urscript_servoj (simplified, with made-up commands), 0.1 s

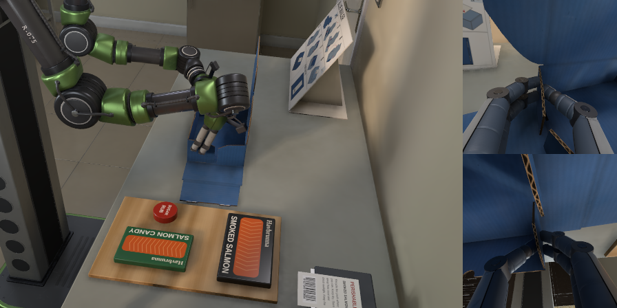R joints -7 17 87 46 -112 120, 478 -91 55, -38 -1 -93, 0 -100 1, 0, tips 0 -6 144, 12 7 146, -12 8 147. L joints 13 -12 96 79 -71 8, 555 155 58, 92 -29 -28, -30 -95 0, 0, tips 0 8 144, 12 -7 146, -12 -6 146. Torso joints 687. Base. Camera 642 -1070 757, -6 81 -59, 99 13 7
right: servoj([-0.1259, 0.2907, 1.5119, 0.8002, -1.9468, 2.0922])
right: rq_move(255)
right: set_thumb([0.000, -0.006, 0.144])
right: set_index([0.012, 0.007, 0.146])
right: set_middle([-0.012, 0.008, 0.147])
left: servoj([0.2253, -0.2043, 1.6688, 1.3825, -1.2333, 0.1428])
left: rq_move(255)
left: set_thumb([0.000, 0.008, 0.144])
left: set_index([0.012, -0.007, 0.146])
left: set_middle([-0.012, -0.006, 0.146])
set_torso([0.687])
set_base([0.000, 0.000, 0.0000])

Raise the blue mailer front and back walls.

right: servoj([-0.1264, 0.2910, 1.5127, 0.8086, -1.9418, 2.0898])
right: set_thumb([0.000, 0.019, 0.129])
right: set_index([0.012, -0.015, 0.135])
right: set_middle([-0.012, -0.017, 0.132])
left: servoj([0.2287, -0.2105, 1.6454, 1.4059, -1.2316, 0.0817])
left: set_thumb([0.000, -0.018, 0.129])
left: set_index([0.012, 0.019, 0.132])
left: set_middle([-0.012, 0.015, 0.135])
set_base([0.000, 0.000, 0.0002])
